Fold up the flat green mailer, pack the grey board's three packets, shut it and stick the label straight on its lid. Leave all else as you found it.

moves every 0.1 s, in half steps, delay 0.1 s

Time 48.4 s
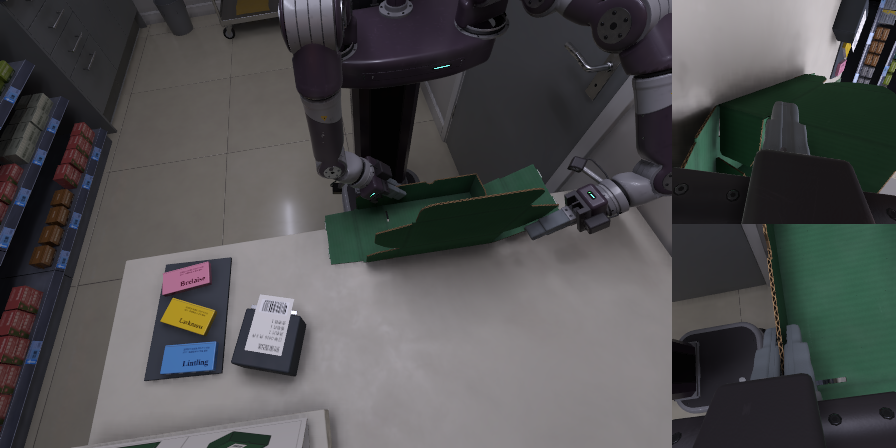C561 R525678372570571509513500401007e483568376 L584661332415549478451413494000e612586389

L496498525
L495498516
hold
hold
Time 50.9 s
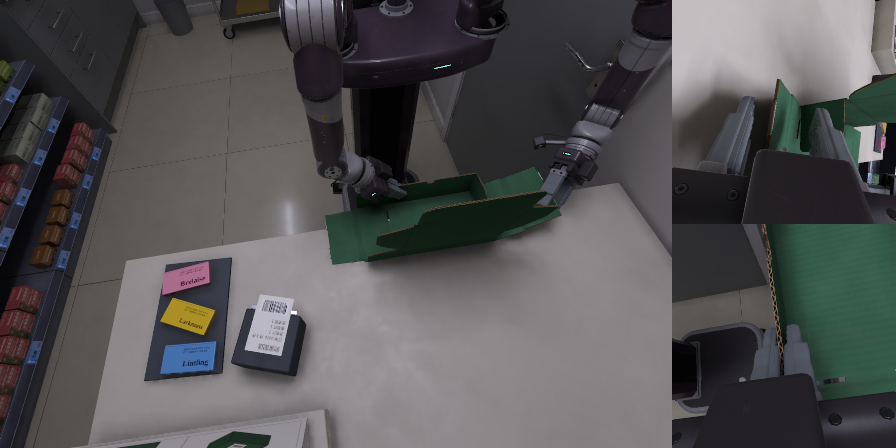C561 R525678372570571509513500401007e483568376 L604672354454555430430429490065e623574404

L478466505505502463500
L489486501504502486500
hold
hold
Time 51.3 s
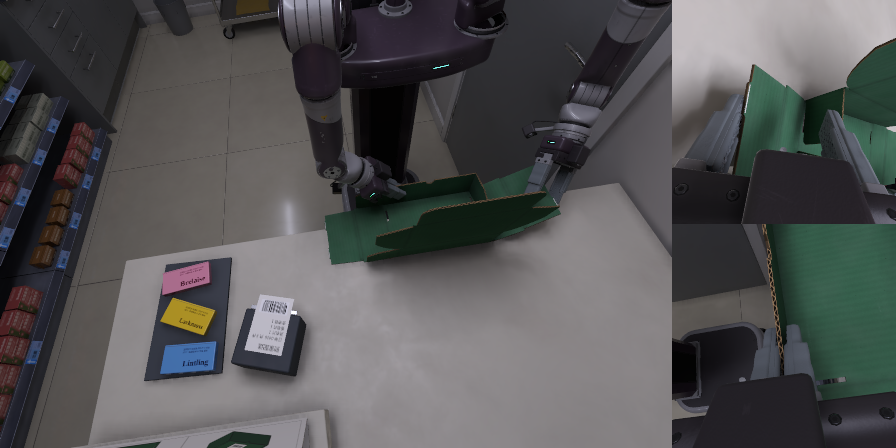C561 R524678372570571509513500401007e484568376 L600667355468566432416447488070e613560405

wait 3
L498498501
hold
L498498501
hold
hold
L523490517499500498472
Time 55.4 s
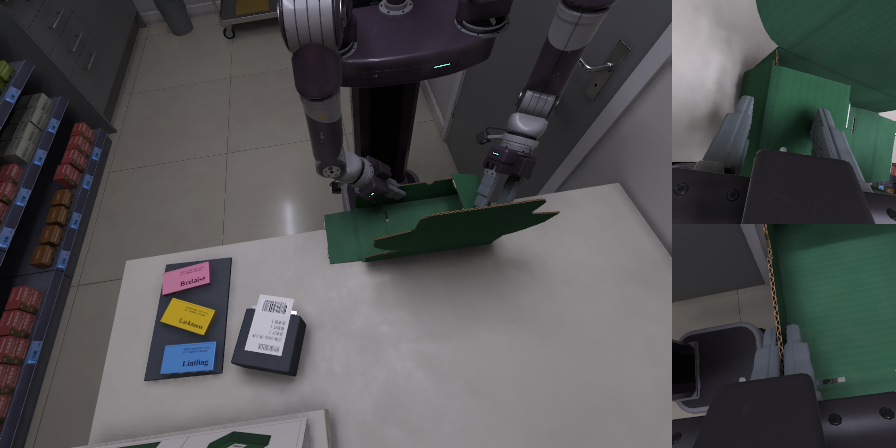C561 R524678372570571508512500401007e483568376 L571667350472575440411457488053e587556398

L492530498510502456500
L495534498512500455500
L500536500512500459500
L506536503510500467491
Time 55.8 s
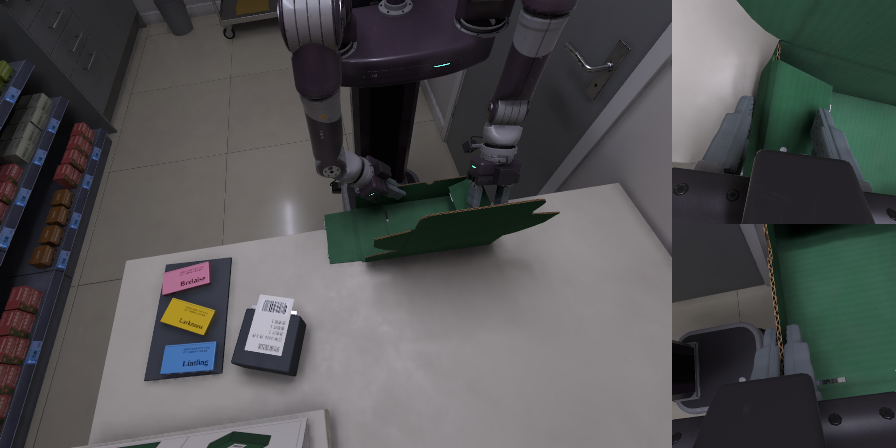C561 R524678372570571508512499401007e483568376 L570673349494583445402484487054e574557398

L513542507507500480500
L518552508506498490478
L524554510
R503502496500500500500 L503502496500500500490
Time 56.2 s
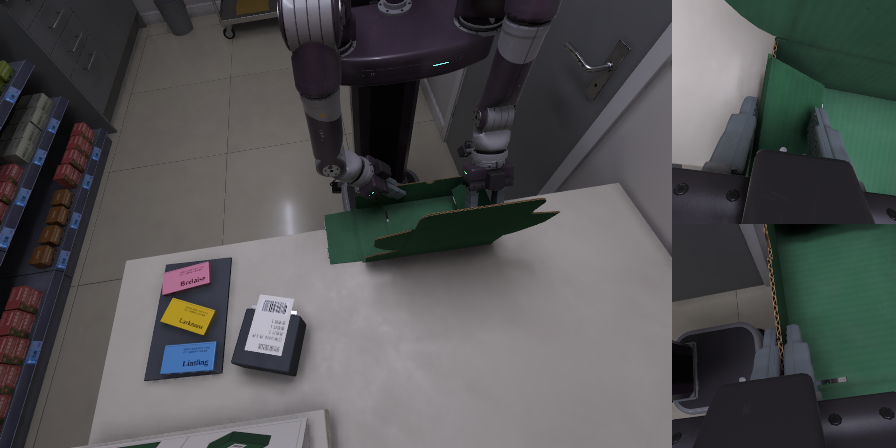C561 R524678372570571507512498401007e484569375 L570676349504584446401497488046e570560396

L500500496502500499490
L503502494501500493490
L505504502501498493490
L505502502
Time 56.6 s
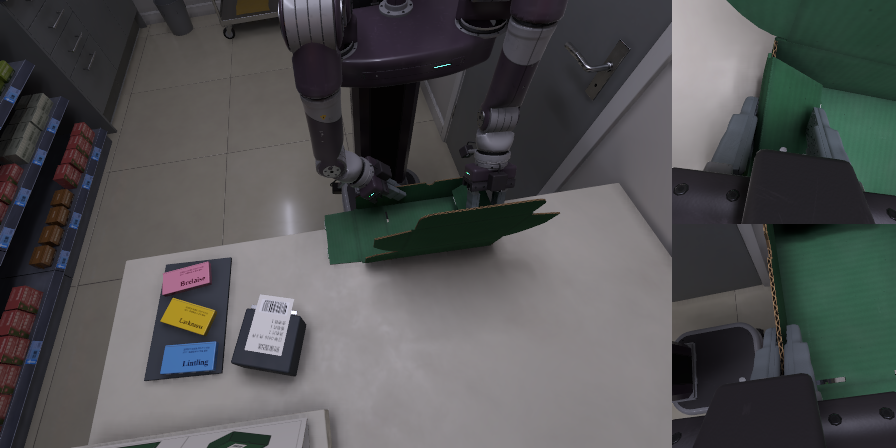C561 R524678371570571507512498401007e483568376 L569676348500584446401493489045e571559397

hold
hold
L504490498500498504511
L504478495498498517510
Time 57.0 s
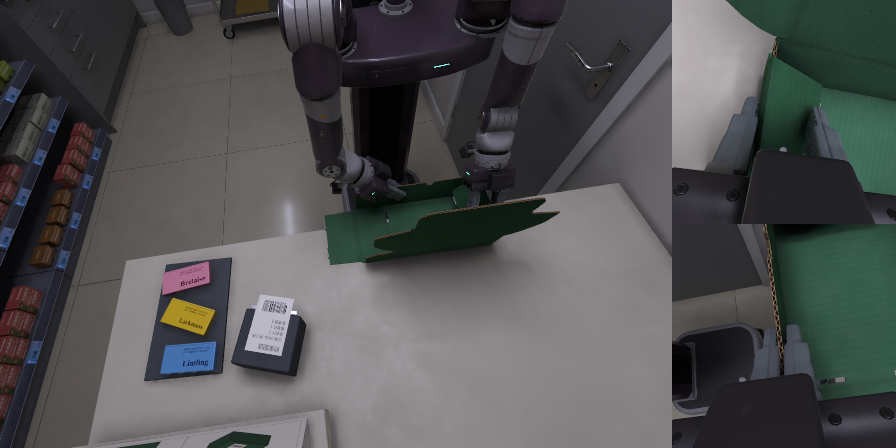C561 R524678371570571507512498401007e483568376 L569675348500584446401492489055e571559397

L510474497496498530500
L512470500492498539493
L512470505491498542500
L510472506492498539500
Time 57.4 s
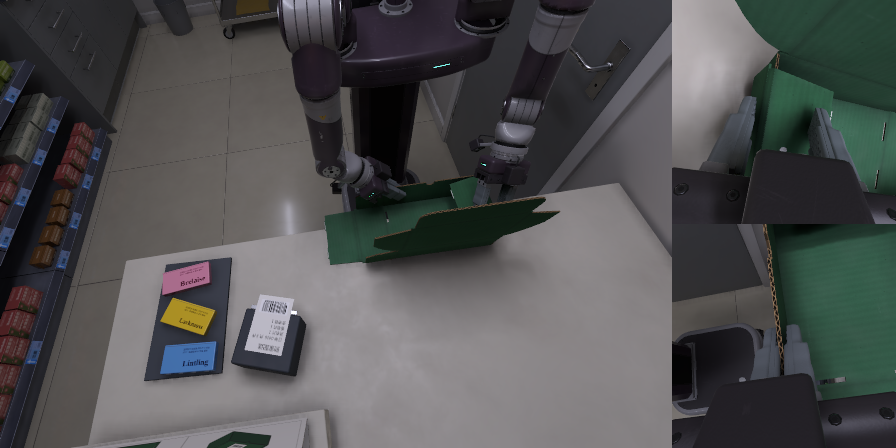C561 R524678371570571507512498401007e483568376 L571670348481579442406468488049e579556398

L506482503495500523500
hold
hold
hold
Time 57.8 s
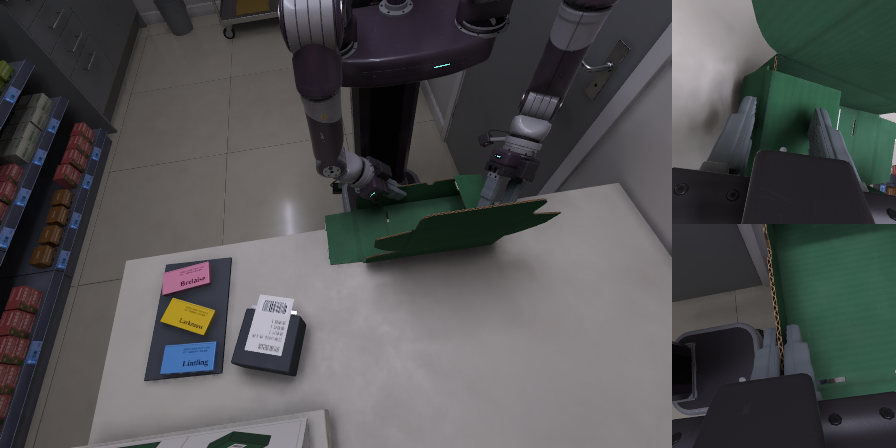C561 R525678371570571507512498401007e483568376 L572667348470574440412455489049e587556399

hold
hold
L501500502
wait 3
L518492504496498505513
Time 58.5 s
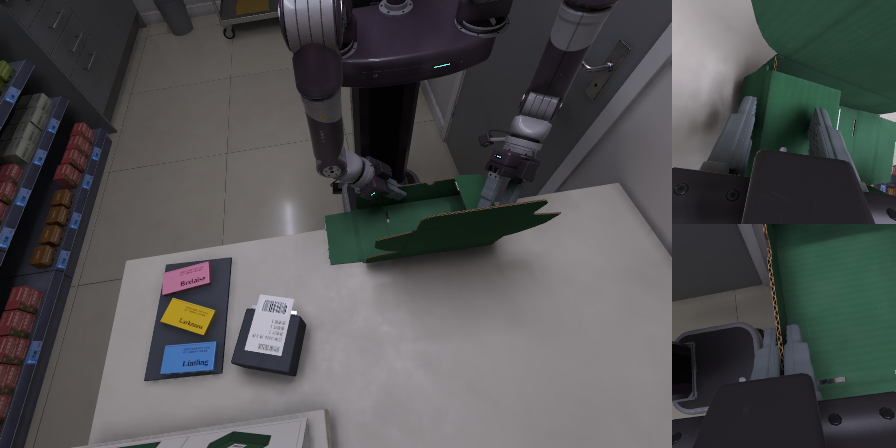C561 R525678371570571507512498401007e484568376 L572667348470574440412455489049e587556399

L539486508492498507518
L557482512493498499500
L567478514496498493482
L569466515499498485500
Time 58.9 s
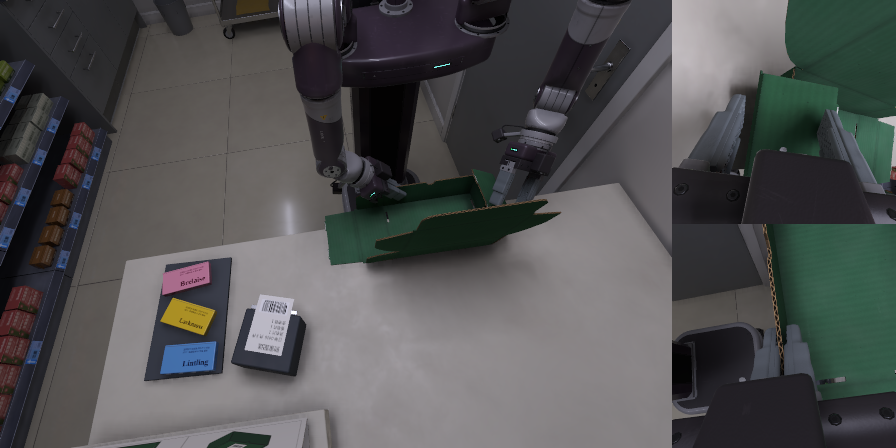C561 R525678371570571507512498401007e483568376 L581664350470571436412453489067e594555401

L558454514498498476460
L504438516497498465470
L446430518497500456490
L411452512488520457500
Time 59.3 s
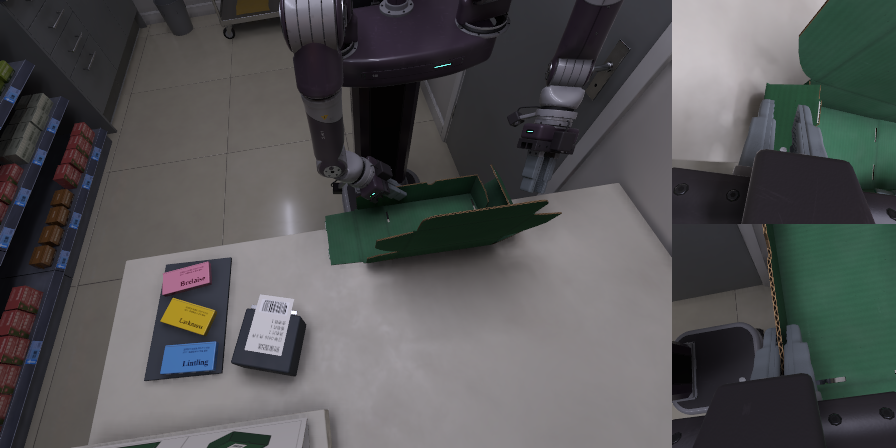C561 R525678371570571507512498401007e483568376 L588653353486574434404472490011e593545410

L401480497479546461497
L400500484474558464500
L398508480473564467500
L395510482473566467500
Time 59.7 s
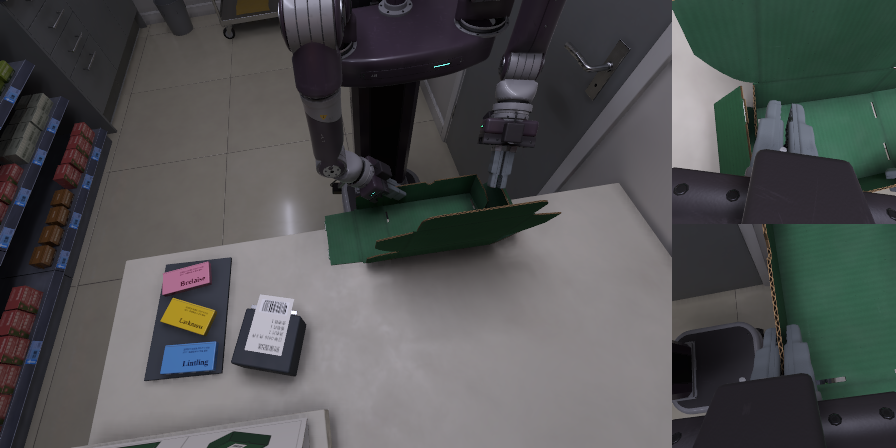C561 R525678371570571507512498401007e484568376 L569649352486568428402499519007e578543413

L393510483473564467492
L392518482471564472500
L390530478470564475500
L388542474469564481500
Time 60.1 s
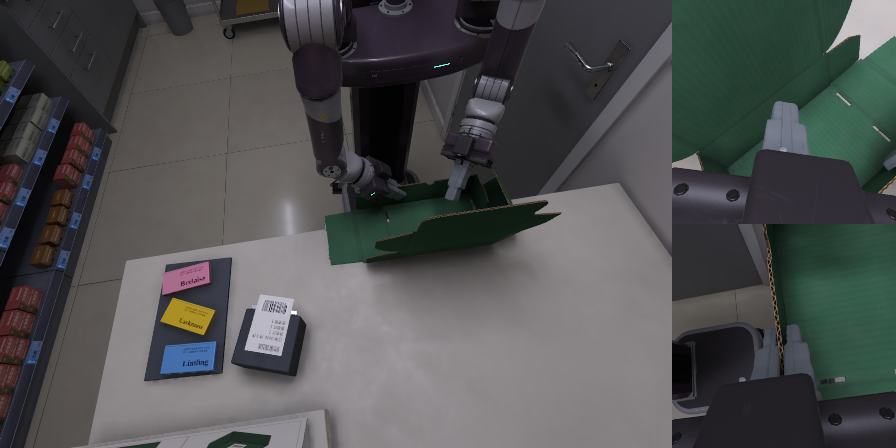C561 R525678371570571507512498401007e484568376 L546652347465559427425529559000e569551407

L388550474468564483500
L393556474469564485500
L394560473470560487500
L407570471477542492500
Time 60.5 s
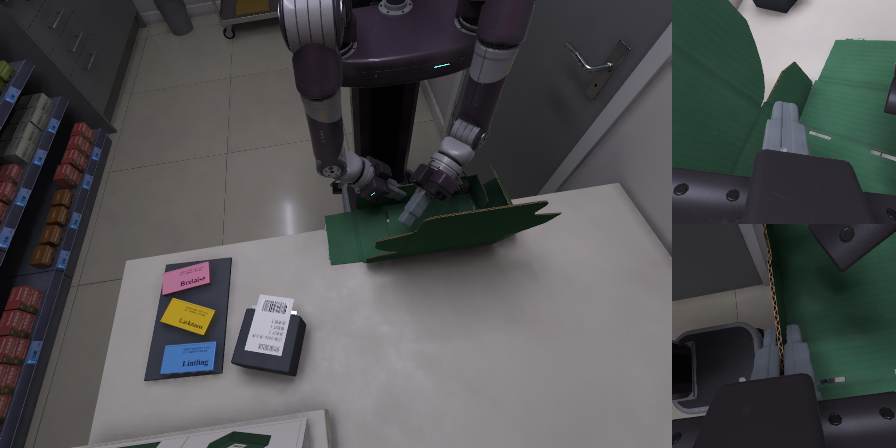C561 R525678371570571507512498401007e484568376 L522663341440550437464554577000e562568397

L426576470485520497500
L461556466479506491500
L493528467467498481500
L509514475463494474500
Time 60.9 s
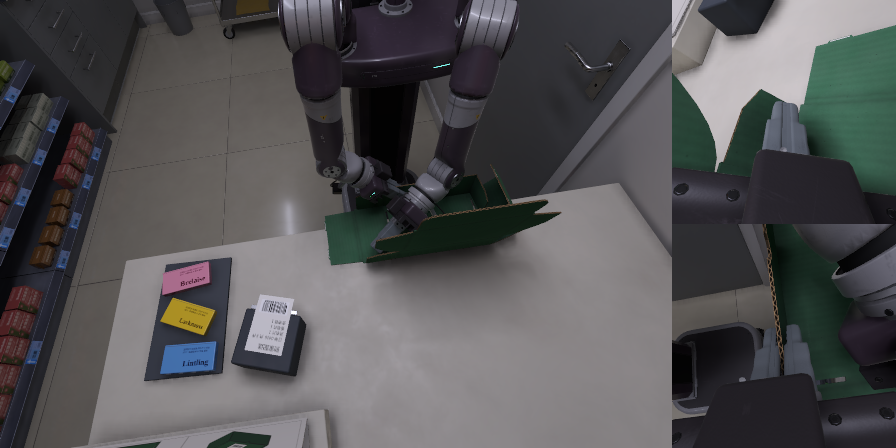C561 R525678371570571507512498401007e484568376 L506678332432544441485570570000e555588392

L511508483468492470500
L513504486476494468500
L512502489481496469500
L510502492488498477500
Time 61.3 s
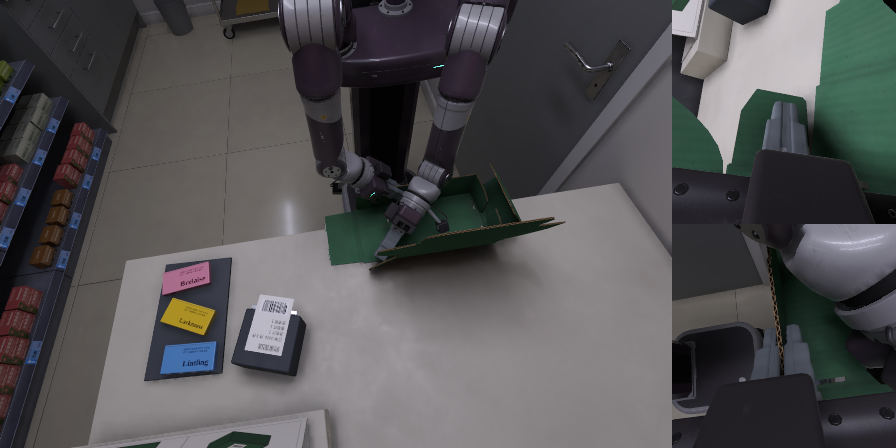C561 R524678371570571507513498401007e484568376 L508680328444544429501585552000e551591394

L506500499494500489500
L498498505503500505500
L491494509512500523500
L487484518526502536500
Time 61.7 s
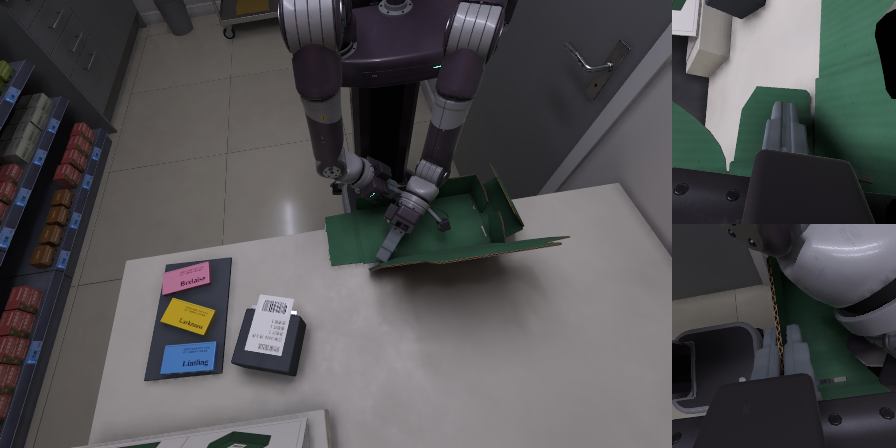C561 R525678371570571507513498401007e484568376 L509681327446544429503586551000e550591394

R502500504 L487476523534506541500
L493482515524506528500
hold
L501496502501500502500
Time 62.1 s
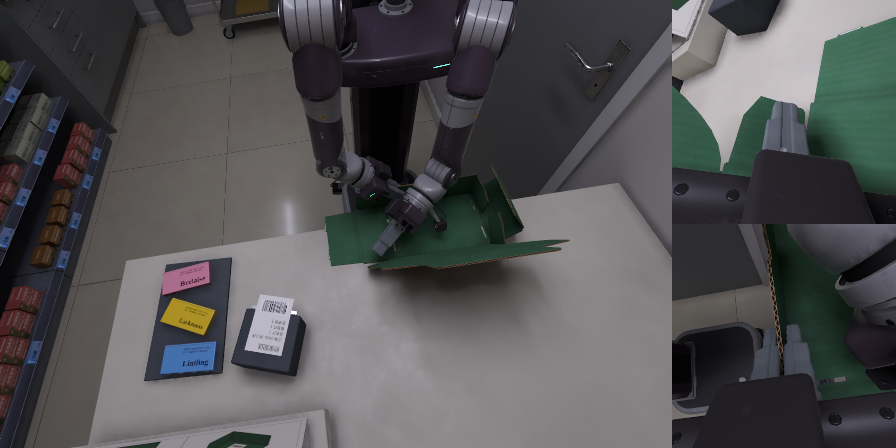C561 R525678371570571507512498401007e484568376 L507677331434543438486574566000e554589393

hold
L499498503
L505500504502500499500
L529504520511492492500
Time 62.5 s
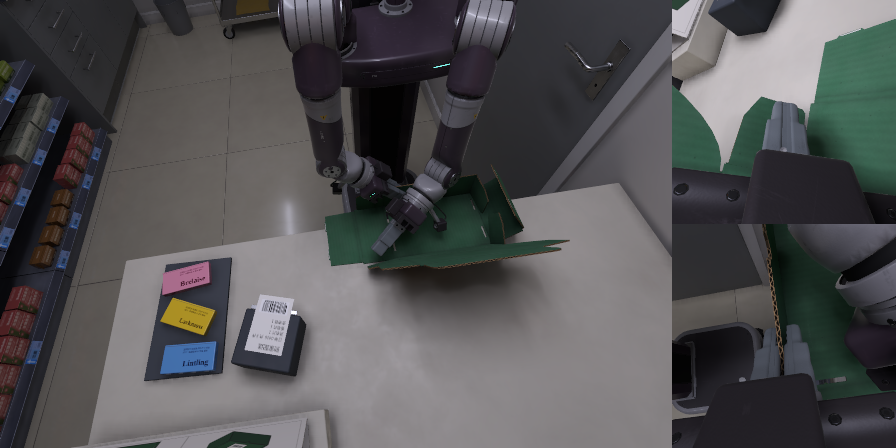C561 R525678371570571507512498401007e484568376 L506677331434543438486574566000e554589393

Re500504500 L558508539520484482500e507450505
L567512543527478478500
L565516535534474479500
L559522529540472478500
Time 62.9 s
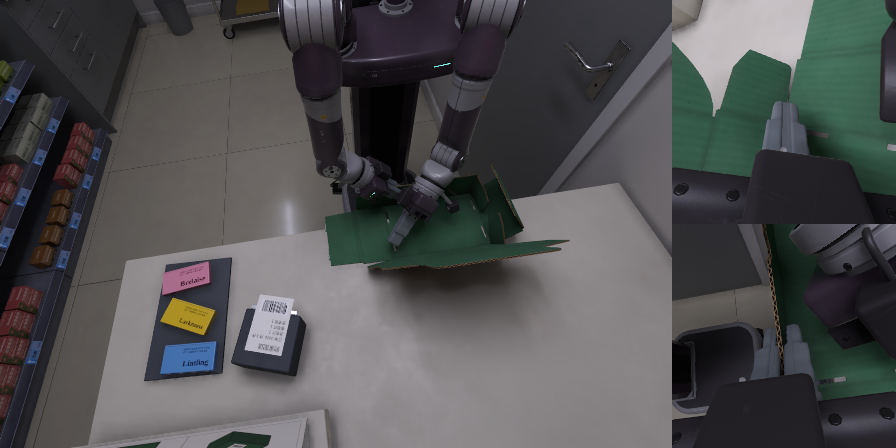C561 R525678371570571507512498401007e484568376 L518680338449561439485564576000e555580394

L554524523540472478500
L538524516525482487500
L521522509
L509514504
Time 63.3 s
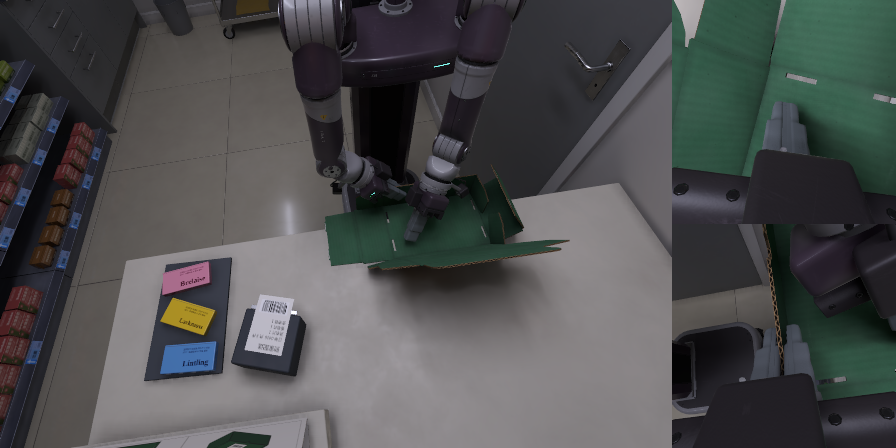C561 R525678371570571507512498401007e484568376 L528685342466578448479547585000e555574395

L504504503
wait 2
L501502502
L501506502
L501510502
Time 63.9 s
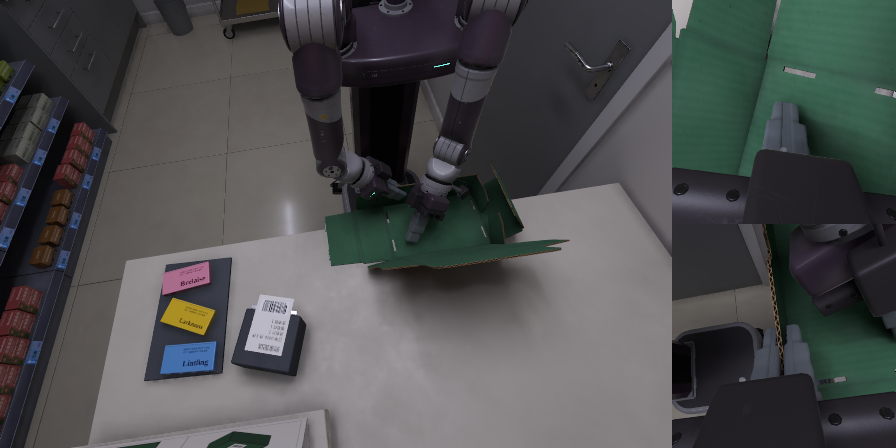C561 R525678371570571507513498401007e484568376 L529686342466578448479548585000e556575395

L501514502
R500500500500500500500 L501498502
hold
hold
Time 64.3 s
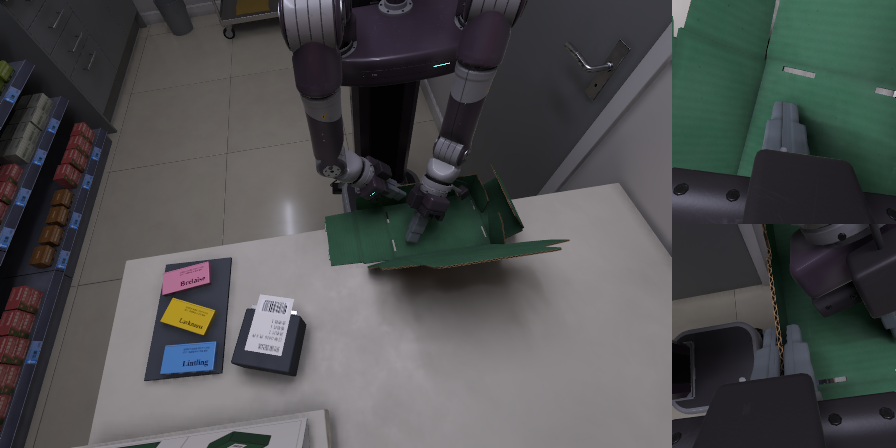C561 R525678371570571507513497401007e484568376 L529687342466578448479548585000e556575394

hold
R501500502
hold
R501500502500500500500 L501502502
R501500506487500498500 L501504502
R500500513470500496500 L501506502
R500502521452500492500 L501506502
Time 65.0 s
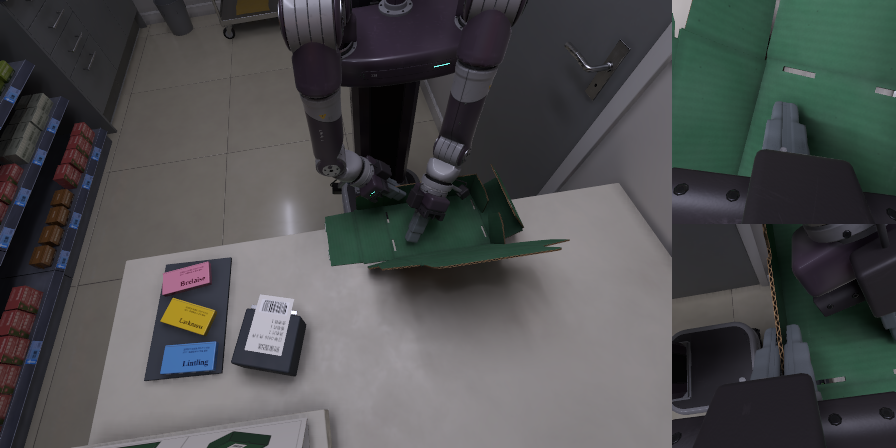C561 R525678371570571506513495401007e483568376 L529686342466578448479548585000e556575394

R499506523440500490500
R497508524436500492500
R496510523441500491500
R498508517455500493500
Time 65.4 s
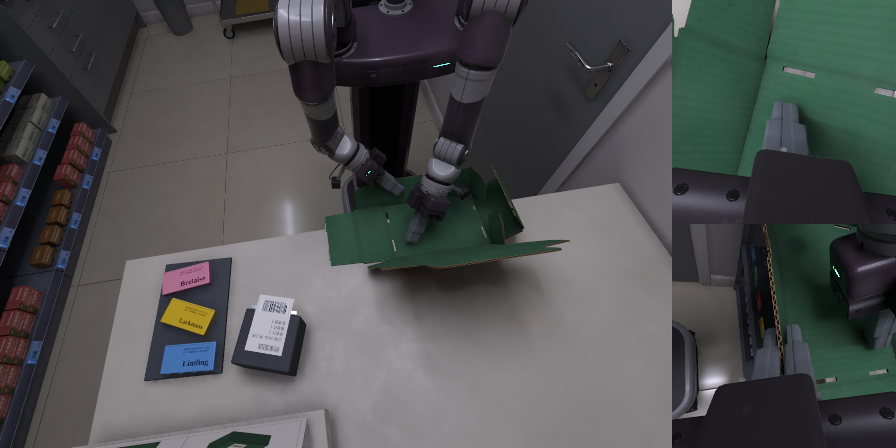C561 R524679376574562474511450414007e480576378 L529686342466578448479548585000e556575394

R498504513472500495519
R500502509487500498500
hold
hold
